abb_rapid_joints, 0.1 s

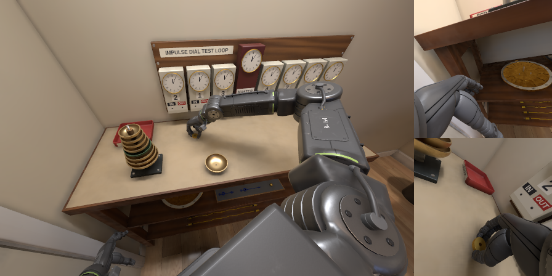R joints 101 63 -115 104 77 -39 23, 553 -262 862, 1 0 -100, 91 42 1, 21, tips 12 19 104, 20 53 105, 5 53 105, -9 36 47, -18 36 43. L joints -28 21 -8 134 20 -59 32, 335 139 705, 1 -43 -90, -100 -5 1, 81, tips 13 10 103, 18 -89 104, 3 -89 105, -11 -90 102, -24 -88 86. Torso joints 637. Base. Head -33 44. Camera 120 -46 1311, 60 -39 -70, -55 -83 0
T_ROB_R: MoveAbsJ [101.5,62.6,-115.3,103.7,77.1,-38.6,23.2], vmax, fine, tool0;
T_ROB_R: g_MoveTo 21.4;
T_ROB_R: Set_thumb [12.4,19.2,104.3];
T_ROB_R: Set_index [20.3,53.2,105.3];
T_ROB_R: Set_middle [5.4,53.1,105.2];
T_ROB_R: Set_ring [-8.6,35.9,46.9];
T_ROB_R: Set_little [-18.5,35.6,42.7];
T_ROB_L: MoveAbsJ [-28.0,21.0,-8.2,133.9,19.6,-58.8,31.7], vmax, fine, tool0;
T_ROB_L: g_MoveTo 80.6;
T_ROB_L: Set_thumb [12.6,10.3,103.3];
T_ROB_L: Set_index [17.7,-89.0,104.3];
T_ROB_L: Set_middle [3.4,-89.5,105.3];
T_ROB_L: Set_ring [-10.6,-90.1,102.1];
T_ROB_L: Set_little [-23.7,-87.9,85.7];
Set_torso [637.2];
Set_base [0.0,0.0,0.0];
Set_head [-33.5,44.3];

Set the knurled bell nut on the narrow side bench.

T_ROB_R: MoveAbsJ [101.4,62.6,-115.3,103.6,77.4,-38.5,22.7], vmax, fine, tool0;
T_ROB_R: g_MoveTo 24.1;
T_ROB_R: Set_thumb [12.3,17.8,104.4];
T_ROB_R: Set_index [20.3,55.5,105.3];
T_ROB_R: Set_middle [5.4,55.4,105.3];
T_ROB_R: Set_ring [-8.9,35.4,46.8];
T_ROB_R: Set_little [-18.1,35.1,43.1];
Set_base [-0.1,0.1,0.0];
